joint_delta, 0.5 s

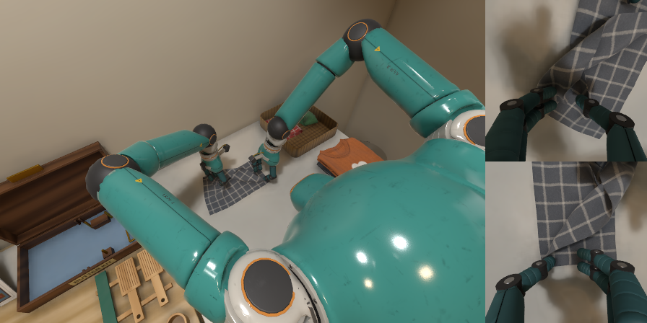R joints 111 37 -120 108 85 -33 93, 413 -27 821, 10 21 -97, 99 1 10, 32, tips 0 -25 145, 12 24 146, -12 24 146. L joints 98 47 -102 92 -85 62 -104, 480 132 831, 0 0 -100, -98 -22 0, 28, tips 0 23 145, 12 -22 146, -12 -21 147. Torso joints 474. Base. Camera 1 254 1545, 55 -27 -79, -53 -85 -8

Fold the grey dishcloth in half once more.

R500499500500497500504501t500500500i500500500m500500500 L493496498496493493500491t500495500i500505500m500505500
